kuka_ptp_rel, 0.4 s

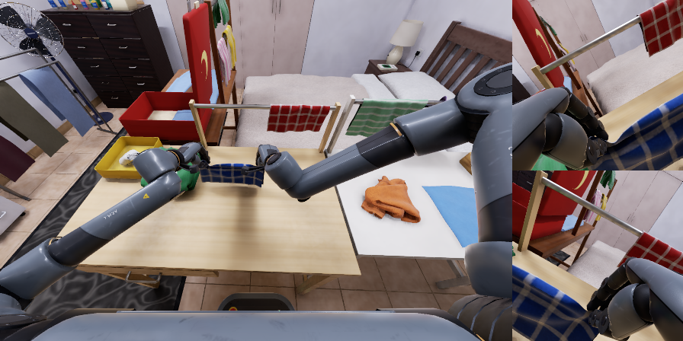R joints 98 51 -123 122 13 -57 139, 557 -14 920, 26 20 -95, 97 -3 26, 0, tips 16 43 122, 24 55 125, 6 56 124, -12 45 119. L joints 9 57 -30 125 20 -51 58, 564 188 922, 24 -23 -94, -96 6 -26, 0, tips 16 -43 122, 24 -55 125, 6 -55 124, -12 -45 119. Torso joints 650. Base. Head 0 50. Camera 127 0 1400, 64 0 -77, 0 -100 0

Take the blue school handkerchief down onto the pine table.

R: PTP_REL {A1 -6.77, A2 -1.06, A3 1.28, A4 0.22, A5 -5.98, A6 -4.83, A7 0.83}
L: PTP_REL {A1 -6.06, A2 -2.08, A3 -0.48, A4 0.18, A5 -7.30, A6 3.80, A7 1.16}
SET_torso({t1 0.9})
